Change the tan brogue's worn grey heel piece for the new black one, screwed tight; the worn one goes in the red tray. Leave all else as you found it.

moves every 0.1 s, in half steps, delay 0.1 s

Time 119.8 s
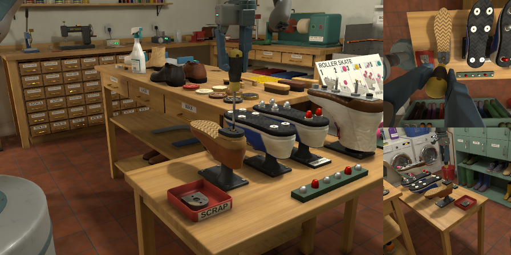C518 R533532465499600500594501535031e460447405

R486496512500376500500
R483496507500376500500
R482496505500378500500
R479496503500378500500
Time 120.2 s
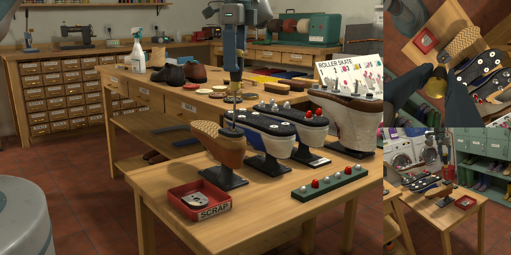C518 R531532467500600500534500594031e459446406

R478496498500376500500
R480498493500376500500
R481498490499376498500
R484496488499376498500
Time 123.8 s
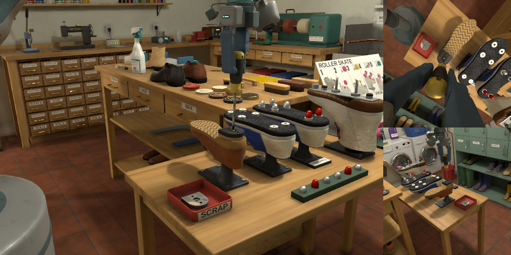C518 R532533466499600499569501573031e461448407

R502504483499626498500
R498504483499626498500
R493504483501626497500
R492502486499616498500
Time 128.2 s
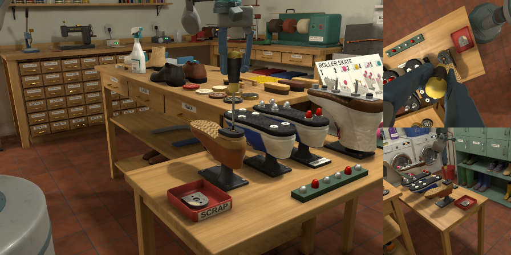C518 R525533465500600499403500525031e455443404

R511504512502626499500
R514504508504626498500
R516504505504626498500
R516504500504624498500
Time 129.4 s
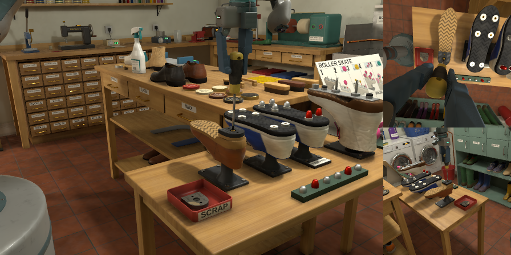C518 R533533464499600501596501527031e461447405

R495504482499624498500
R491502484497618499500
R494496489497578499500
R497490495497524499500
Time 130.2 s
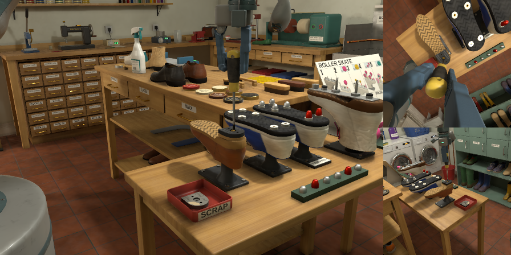C518 R533532462500600500598500481031e460445404

R495496516502376499500
R491494516502376499500
R487496514502378499500
R484496513500378500500
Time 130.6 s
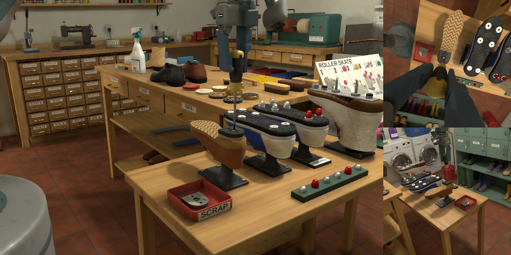C518 R532532465500600500578500563031e460447406

R484496509500376500500
R483496507500376500500
R480498502500376500500
R478496498500376500500
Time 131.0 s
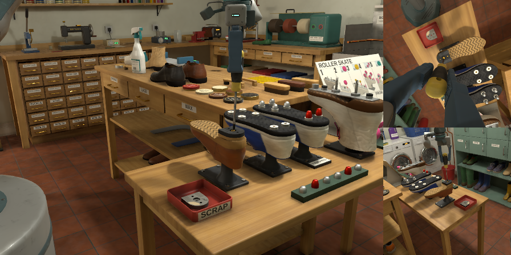C518 R530532467500600500502500600031e459446406

R479496495499376498500
R482496492499376498500
R484498488500376500500
R487498484500376500500
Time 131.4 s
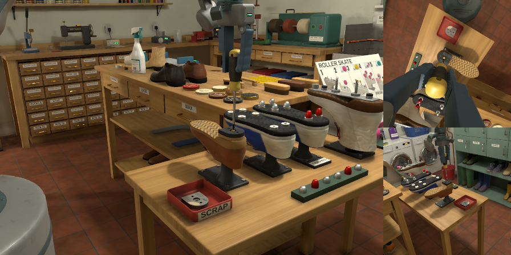C518 R526532466500600500425500566031e456444405

R489498483498376501500
R493496483497376499500
R498496483499376498500
R501496481500376500500
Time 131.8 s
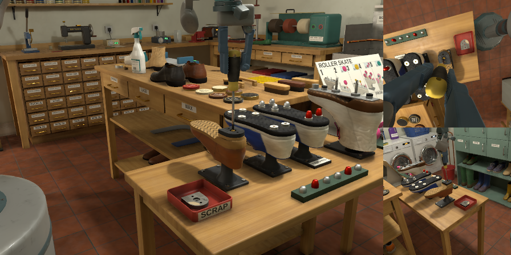C518 R525532463500600500401500485031e455442403

R504496482500376500500
R506498485499384498500
R504498491499424498500
hold
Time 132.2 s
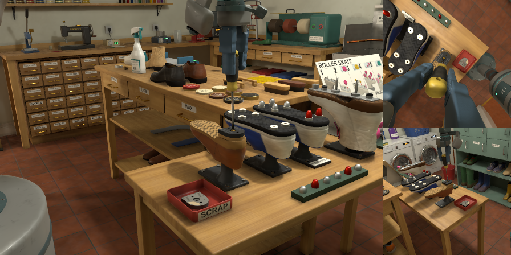C518 R526532460500600500444500417031e455441402

hold
R496498500500500500500
hold
R497496499
R497500499
R498508501
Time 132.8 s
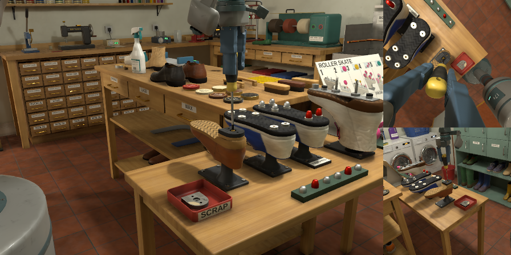C518 R526532460500600500449500414031e455441402

R496510505502524499500
R491506509500572500500
R489504513500608500500
R491504516500624500500
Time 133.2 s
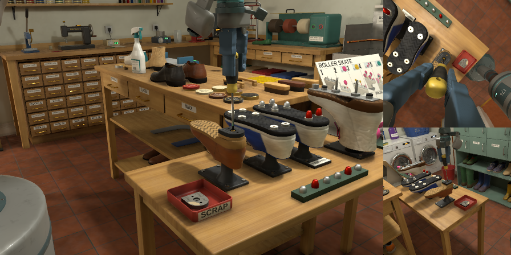C518 R526533461500600500433500426031e455442402

R495504516503626501500
R498504517503626501500
R502504517503624501500
R506504515502624499500
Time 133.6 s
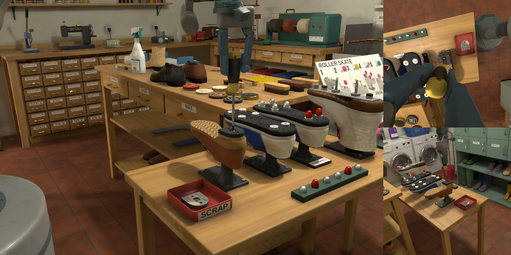C518 R525533464500600499400500504031e456443404

R509504513504624498500
R513504511504626498500
R515504507504626498500
R516504505504626498500
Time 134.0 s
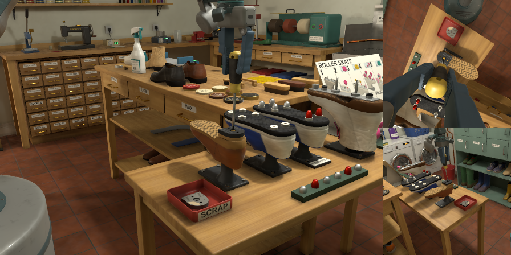C518 R527533467499600499438501579031e458446407

R516504500503624496500
R516504496503624496500
R514504492503626496500
R514504488501626497500
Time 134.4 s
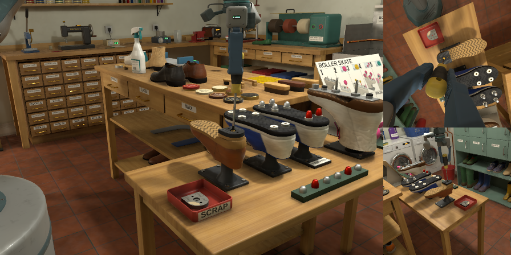C518 R530533467499600499520501598031e460448407

R511504487501626497500
R507504485501626497500
R504504482501626497500
R499504482501624497500
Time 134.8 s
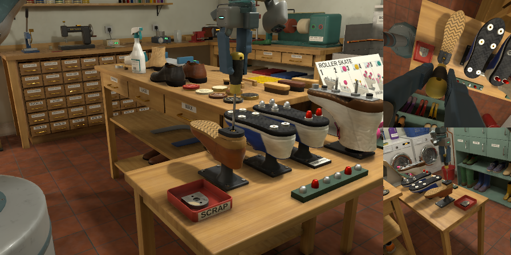C518 R533533465498600500588501547031e461448406

R498504483499624498500
R494504485499626498500
R493500488499600498500
R494492494501554497500
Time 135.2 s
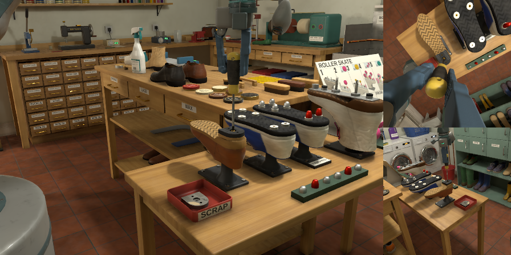C518 R532533461499600500593501463031e460446404

R500490500501490497500
R504488507501430497500
R504494511499392498500
R501496515499378498500
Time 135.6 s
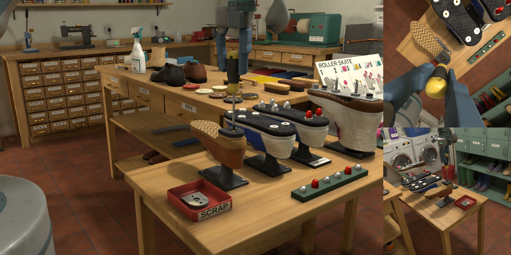C518 R533533461500600500592501461031e460445404

R498496517499376498500
R493494515502376499500
R488496516502378499500
R487498514500378500500
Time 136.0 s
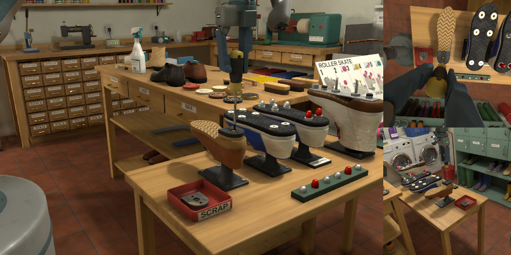C518 R533532465500600500589500545031e460447406

R483498511500376500500
R481496508500376500500
R481496503500376500500
R479496500500376500500
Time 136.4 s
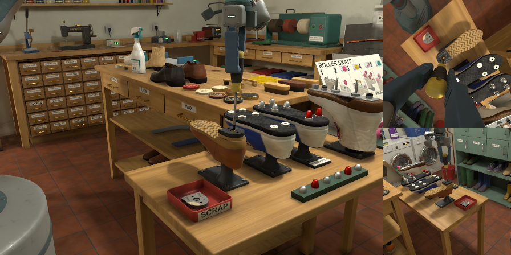C518 R531533467500600500524500597031e459447407

R480496497500376500500
R480496493500376500500
R484496491500376500500
R484498488500376500500
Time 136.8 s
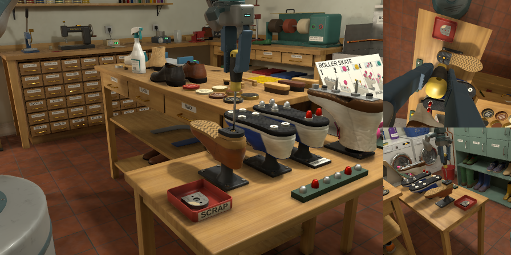C518 R527532467500600500441500581031e457445406

R488496486499376498500
R490496482499376498500
R494498481499376498500
R498498480498376501500
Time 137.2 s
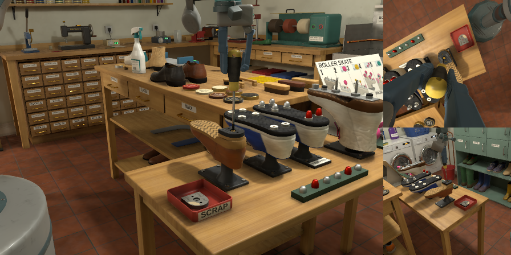C518 R525532464500600500400500506031e455442404

R504496482497376499500
R507496485499376498500
R505496488499402498500
R501496493500448500500
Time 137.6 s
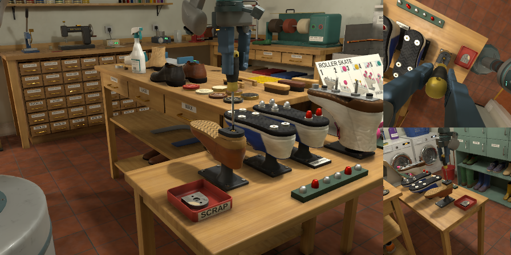C518 R526532461500600500431500428031e455441402

hold
R497498499
hold
R497500499
R497508499
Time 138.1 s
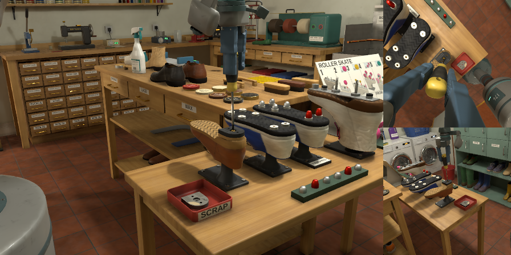C518 R527532460500600500449500414031e455441402

R496514500500506500500
R493512504500546500500
R490510510500590500500
R490510515500614500500
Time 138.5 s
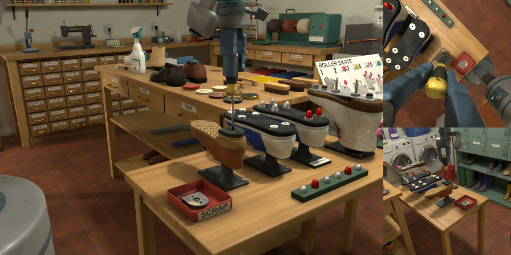C518 R526533460500600500440500420031e455442402

R493510517500618500500
R497510515503620501500
R500510516503620501500
R504510516504620500500
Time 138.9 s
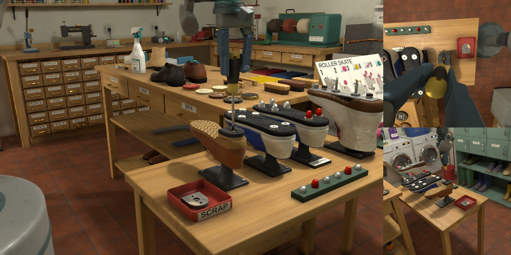C518 R525534464500600499401500488031e456443404

R506510515502618499500
R506510511502602499500
R506510506502582499500
R506510503504570500500
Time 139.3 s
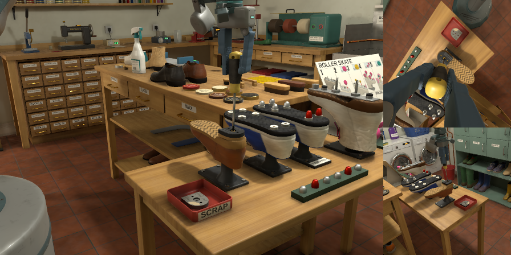C518 R526534467500600498422501563031e457445406

R506510503504570500500
R506510503503570501500
R506510503502570499500
R507510501502568499500
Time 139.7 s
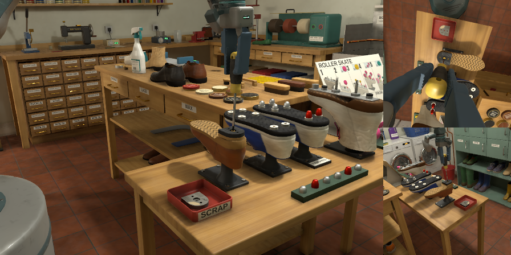C518 R528534467500600499461501592031e458446407

R506510499504568498500
R508510498504568500500
R508510498504570498500
R508510498502570499500
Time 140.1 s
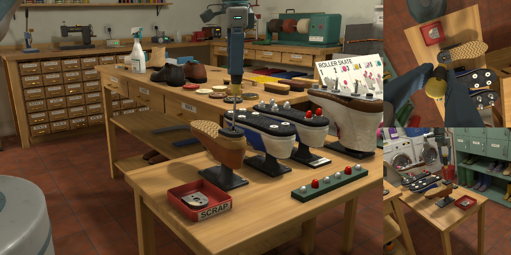C518 R530534467500600499507501600031e460447407

R507510496504570498500
R506510494504570498500
R506510494504570498500
R506510494504568498500
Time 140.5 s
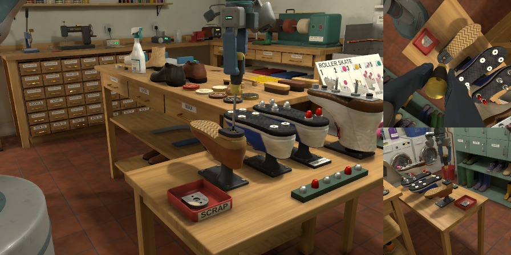C518 R532534466499600499553502585031e461448407

R505510493503568496500
R502510492503570496500
R502510492503570496500
R502510492501570497500
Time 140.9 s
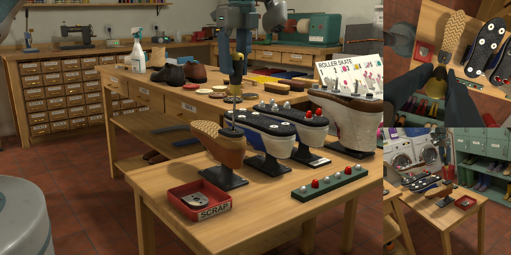C518 R533534465499600499586502551031e461448406

R501510490501570497500
R500510491503570496500
R497510490503568496500
R498510492501554497500
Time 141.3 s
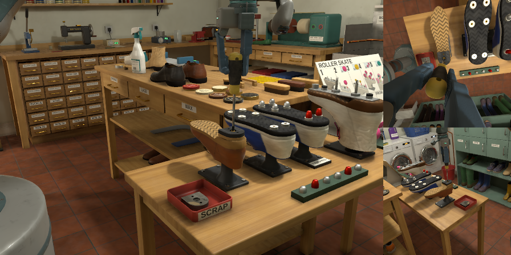C518 R533534463498600500600502506031e461447405

R498512496501538497500
R498498501500484500500
hold
hold
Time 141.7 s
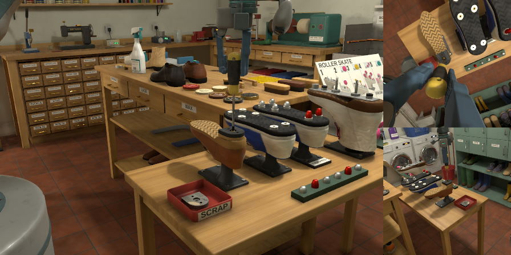C518 R533534462498600500599502487031e461447405

R496498497
hold
R497494499
R496490497500500496500
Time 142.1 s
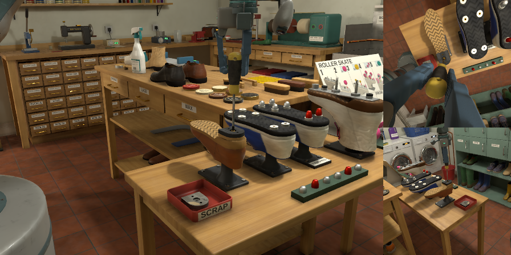C518 R533534462498600500600502494031e461447405

R496486500502478495500
R497488506502436495500
R496494514499402498500
R495498516500390500500
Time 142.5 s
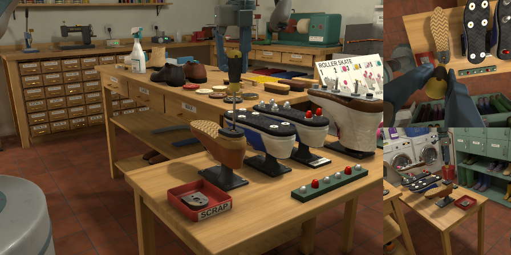C518 R533532463501600500597499522031e459445404

R493498515500390500500
R488496511502390499500
R485496510500388500500
R484496509500388500500
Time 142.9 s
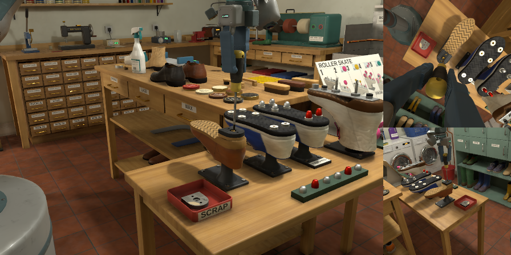C518 R532532466500600501554499584031e460446406

R487496505500412500500
R491496500500454500500
hold
R497498499
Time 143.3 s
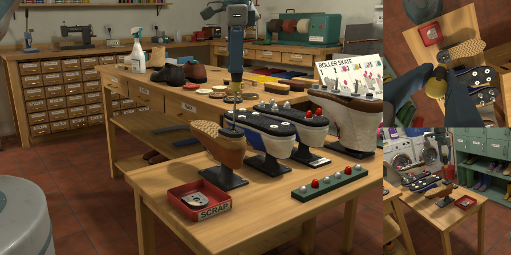C518 R530532467499600501506500600031e459446406

R497498499500500500500
hold
R497498499
R498508496
R498518496500504500500
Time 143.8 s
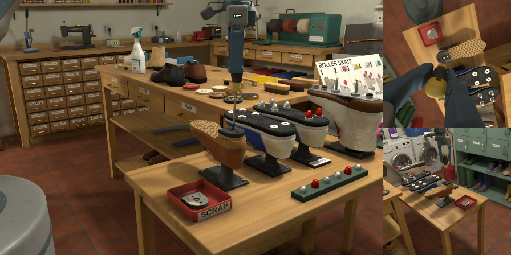C518 R530532467499600501506500600031e459446406

R500518496500524500500
R504518495500546500500
R506518494498560501500
R507512496500562500500
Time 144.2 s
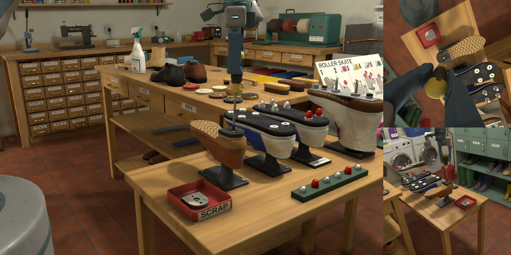C518 R530534466499600501521500598031e460447406

R505512493502566499500
R502510492502564499500
R502510495502552499500
R500510496499538498500
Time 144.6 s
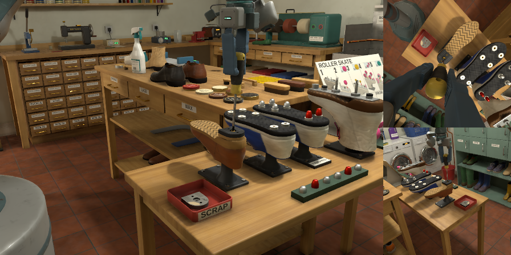C518 R532534466499600501558500582031e460447406

R500510496500530500500
R497496499500500500500
hold
hold
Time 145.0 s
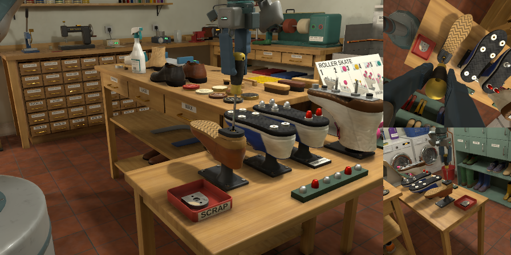C518 R532534465500600500568500573031e461447406

hold
hold
R499502498
R502506499502504499500
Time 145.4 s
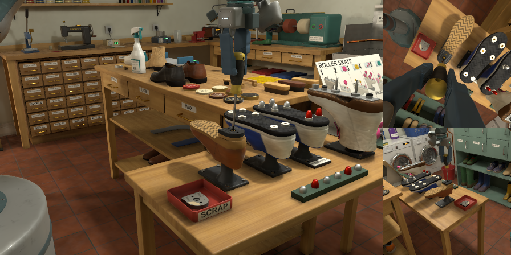C518 R532534465500600500566500575031e460447406

R503506494502526499500
R502506492502548499500
R502506492499552498500
R502506495500542500500
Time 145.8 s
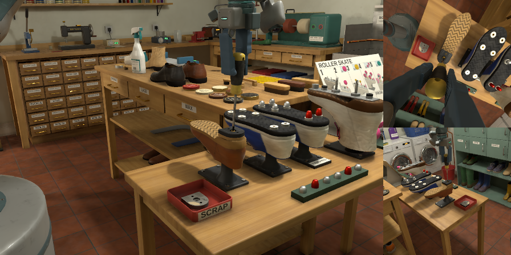C518 R533534464499600501576500565032e461447405

R500506496500534500500
R499506494502532499500
R499506494502530499500
R499506494502532499500
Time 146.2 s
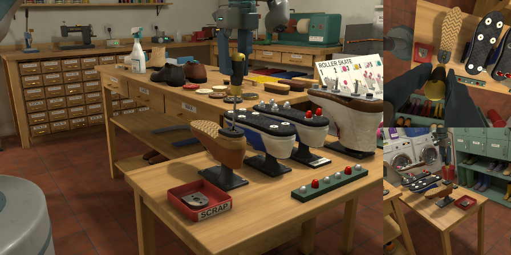C518 R533534464500600500588500547033e461447405

R498506492500548500500
R497506490501564502500
R495506487503574501500
R495506487502574499500
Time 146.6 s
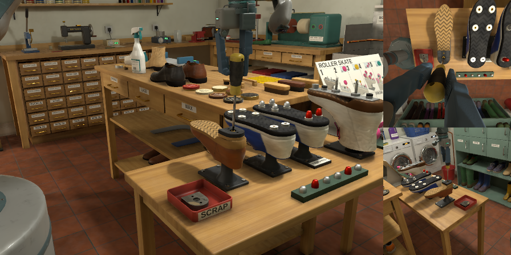C518 R533534463500600500598500520033e460446405

R492506486500576500500
R489506488499576503500
R488506491501572502490
R489506492500568500490
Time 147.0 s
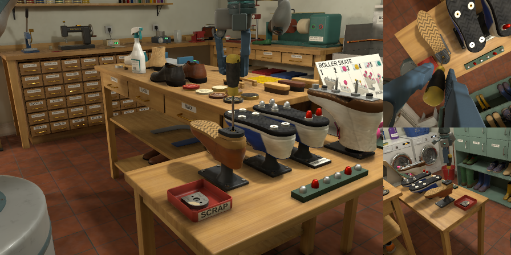C518 R532534460501600500596500471030e459445403

R493506495500546500490
R495506498500520500490
R495506498500504500490
R495506498500502500490
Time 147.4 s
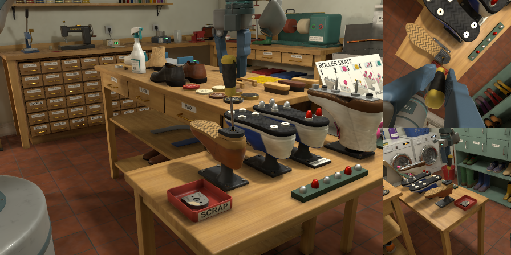C518 R532534459501600500582499443025e458444402

hold
hold
hold
R504496537
R510486568501494502500
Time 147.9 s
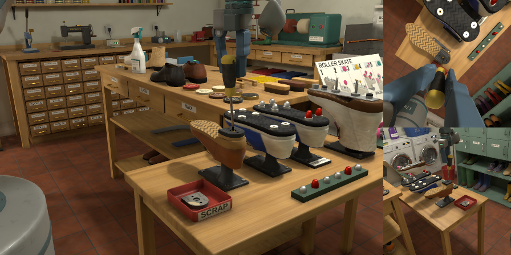C518 R531534459501600500582499443025e458443402

R500486566501452502500
R478490535501406502500
R467492507502380499500
R463494500502376499500
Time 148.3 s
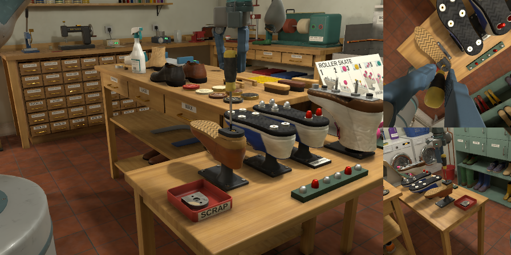C518 R532533470500600500596500471025e460448408

R468496495500378500500
R470498491500378500500
R473498483500376500500
R474498478500376500500
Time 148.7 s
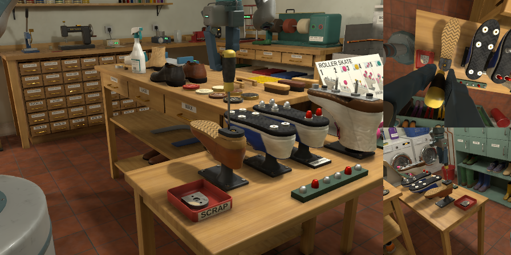C518 R525532469500600501584500554025e456444407

R481496474500376500500
R488496470500376500500
R494496469500376500500
R501498468499376498500
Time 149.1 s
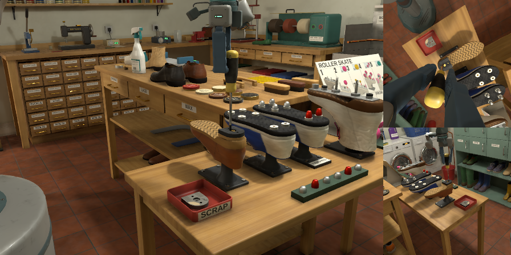C518 R522532465499600501513499599025e453441403

R507496471499376498500
R512496473497376499500
R519496476497376499500
R522498481500376500500
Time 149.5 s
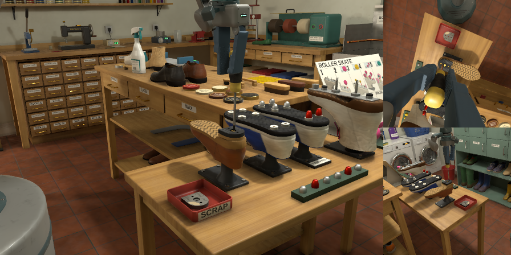C518 R523532459499600500432499574025e453440400

R525498487500376500500
R526498493499376498500
R528496501499376498500
R527496508499376498500
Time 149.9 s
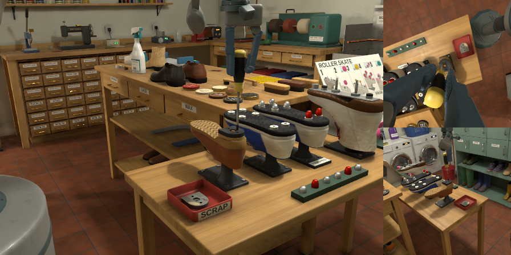C518 R529532456499600500400499495025e456441400

R524496514499376498500
R519498517499384498500
R509496513499424498500
hold
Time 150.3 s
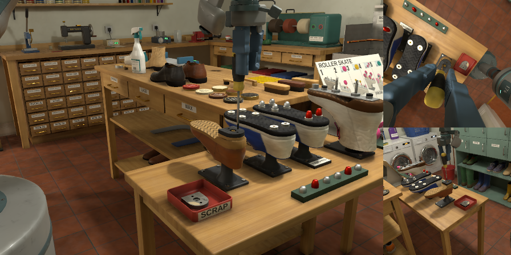C518 R534532458500600499438499422025e460445403

R497496499502496499500
hold
hold
R497498499500498500500
